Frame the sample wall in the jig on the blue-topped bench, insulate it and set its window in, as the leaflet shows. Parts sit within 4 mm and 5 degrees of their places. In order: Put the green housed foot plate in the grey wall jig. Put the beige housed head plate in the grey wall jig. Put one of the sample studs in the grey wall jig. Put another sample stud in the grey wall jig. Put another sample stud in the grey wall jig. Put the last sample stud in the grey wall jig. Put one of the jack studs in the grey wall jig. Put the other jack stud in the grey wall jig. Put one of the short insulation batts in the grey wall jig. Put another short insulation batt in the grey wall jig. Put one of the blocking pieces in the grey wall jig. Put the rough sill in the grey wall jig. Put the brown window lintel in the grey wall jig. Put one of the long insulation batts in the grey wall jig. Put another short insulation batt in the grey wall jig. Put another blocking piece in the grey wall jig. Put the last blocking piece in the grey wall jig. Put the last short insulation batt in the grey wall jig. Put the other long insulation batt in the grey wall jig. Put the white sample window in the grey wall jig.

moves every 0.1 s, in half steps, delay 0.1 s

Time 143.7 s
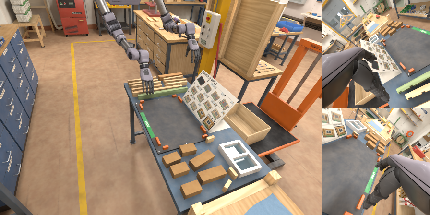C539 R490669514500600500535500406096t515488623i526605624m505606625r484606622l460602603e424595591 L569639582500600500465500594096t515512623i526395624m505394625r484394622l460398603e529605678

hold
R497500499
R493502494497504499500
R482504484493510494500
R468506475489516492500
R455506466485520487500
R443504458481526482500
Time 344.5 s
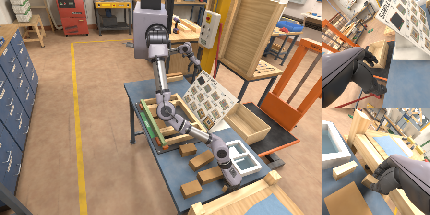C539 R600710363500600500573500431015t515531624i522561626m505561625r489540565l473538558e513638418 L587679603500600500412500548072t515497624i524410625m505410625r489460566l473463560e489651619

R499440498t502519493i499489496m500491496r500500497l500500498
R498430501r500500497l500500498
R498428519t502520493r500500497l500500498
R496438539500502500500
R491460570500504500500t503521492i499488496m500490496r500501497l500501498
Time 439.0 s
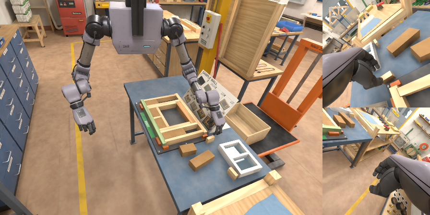C539 R414678420500600500565500424029t515525624i522569626m505568625r489540566l473538560e378651513 L595696442500600500458500591028t515474625i522432625m505432625r489460566l473462560e563648544

hold
hold
hold
hold
L503520496
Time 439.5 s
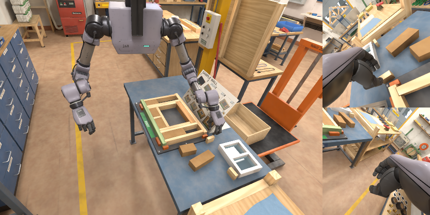C539 R413678421500600500565500424029t515525624i522569626m505568625r489540566l473538560e378651513 L594696443500600500458500591028t515474625i522432625m505432625r489460566l473462560e563649544

L503540492
L503548492500498500500
L503544492
L503538496
L500530500
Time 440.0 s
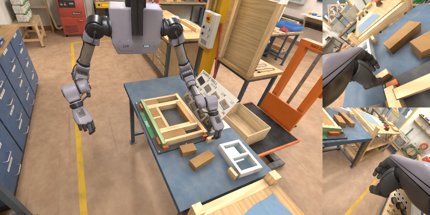C539 R414678421500600500565500424029t515525624i522569626m505568625r489540566l473538560e378651513 L595706441499600500457500590028t515474625i522432625m505432625r489460566l473462560e559651540

L500522500
L500516500
L500508500
L500504500
hold
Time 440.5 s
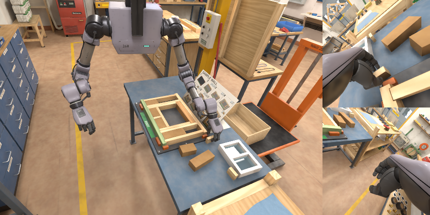C539 R414678421500600500565500424029t515525624i522569626m505568625r489540566l473538560e378651513 L595710441500600500457500590027t515474624i522432625m505432625r489460566l473462560e557652539

hold
hold
Lt500501500
hold
L499502503t499502500
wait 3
Lt500498500i500504500m500504500
Lt500494500i500505500m500507500
Lt500491500i499505500m500505500
Lt500497500i499505500m500505500
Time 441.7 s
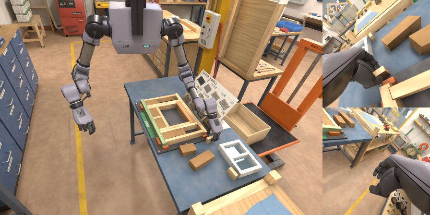C539 R414678421500600500565500424029t515525624i522569626m505568625r489540566l473538560e378651513 L595711441500600500457500590019t515470624i522436625m505436625r489460566l473462560e556652539

Lt500501500m500501500
Lt501490497i500506498m500506497r500500499l500500498
Lt502477492i499509496m500510495r500500497
Lt503472488i499512495m500512494l500500497
L500490500t503474490r500500497
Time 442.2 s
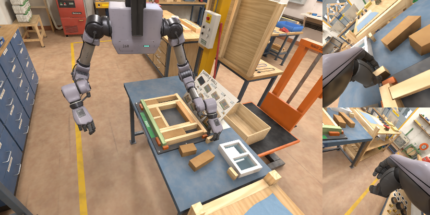C539 R414678421500600500565500424029t515525624i522569626m505568625r489540566l473538560e378651513 L595711441500600500457500590015t515468624i522438625m505439625r489460565l473462559e556652539

L500472500t503474489i499514495m500513494r500500497l500500498
L500452500t503473489l500500498
L500434500t503474489r500500497l500500498
L497428508500496500500
L491430519498490501500t503475491i499513496m500512495r500499497l500499498
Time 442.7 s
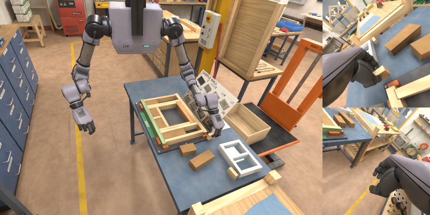C539 R414678421500600500565500424029t515525624i522569626m505568625r489540566l473538560e378651513 L595699441500600500457500590014t515467624i522438625m505439625r489460560l473462555e560650541

L484450536496482502500
L475470556497472504500t503476491r500499498l500499498
L469490570497466504500t503478491i499512496m500512495r500499498l500499498
L468498572495466504500t503479492m500511495
L468502572495466504500t503480493i499511496m500511496r500499499
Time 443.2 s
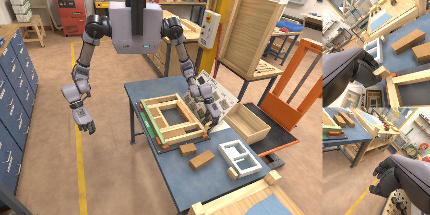C539 R414678421500600500565500424029t515525624i522569626m505568625r489540566l473538560e378651513 L589690454499600496437502578014t515467624i522438625m505438625r488458556l472461552e561647554

L469502572495464504500m500510496r500499500l500499499
L467502571495464504500r500499500
L467502571497466504500t502480493
L469500570498466505500
L469500572496464506500
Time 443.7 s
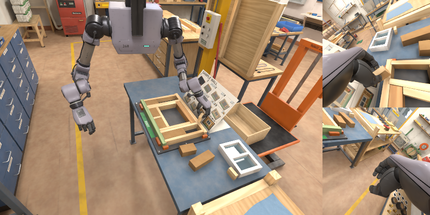C539 R414678421500600500565500424029t515525624i522569626m505568625r489540566l473538560e378651513 L580690473497600491416502554014t515467624i522438625m505438625r488457556l472460551e549645571

L473500565496468506500
L476502553497474504500
L486502531499484503500
L493502514
hold
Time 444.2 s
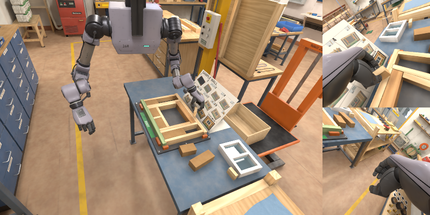C539 R413678421500600500565500424029t515525624i522569626m505568625r489540566l473538560e378651513 L574690487495599487406500533014t515467624i522438625m505438625r488457556l472460551e537642581

hold
hold
B500498503
B500491511
B500482524
B500473537
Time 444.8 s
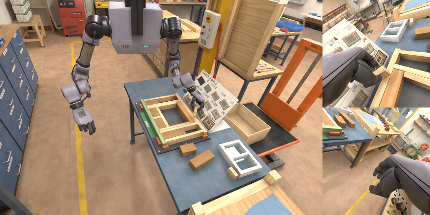C539 R414678420500600500566500425029t515525624i522569626m505568625r489540566l473538560e377651512 L574690488496599488405500532014t515467624i522438625m505438625r488457556l472460551e535642582

B500464549
L497500499 B501457558
B502451566
B503447572
B503444576
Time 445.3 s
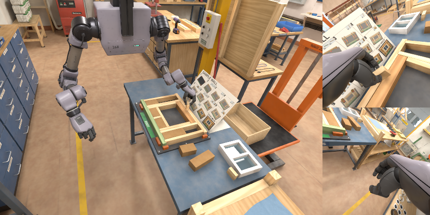C539 R416678409500600500577500436029t515525624i522569626m505568625r489540566l473538560e363651491 L563690502497599487401499516014t515467624i522438625m505438625r488457556l472460551e506642589

B503442579
B503444576
B503445575
B502449569
B502455561
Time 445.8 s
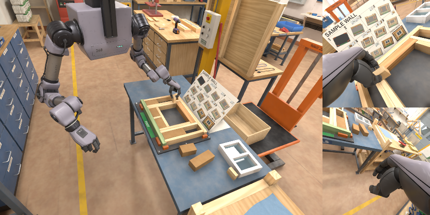C539 R424678390500600500592500461029t515525624i522569626m505568625r489540566l473538560e351651454 L539690521501599487401499488014t515467624i522438625m505438625r488457556l472460551e459642589

B502460554
B501469542
B500478531
B500488517
hold
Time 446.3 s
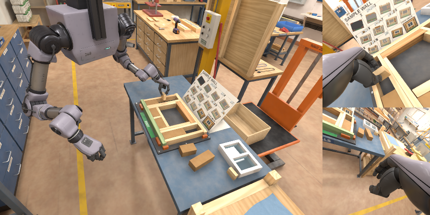C539 R433678378500600500598500480029t515525624i522569626m505568625r489540566l473538560e348651429 L518690529504599487405500468014t515467624i522438625m505438625r488457556l472460551e431642582

hold
hold
hold
hold
hold
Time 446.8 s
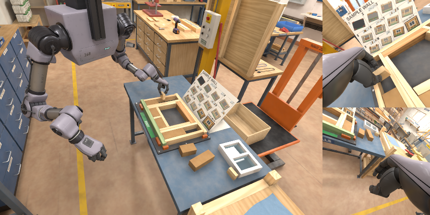C539 R434678378500600500598500481029t515525624i522569626m505568625r489540566l473538560e348651428 L518690530504599488406500467014t515467624i522438625m505438625r488457556l472460551e429642581

L496508502502500499500
L493516503
L489520505502498499500
L492520506
L495514503501500497500
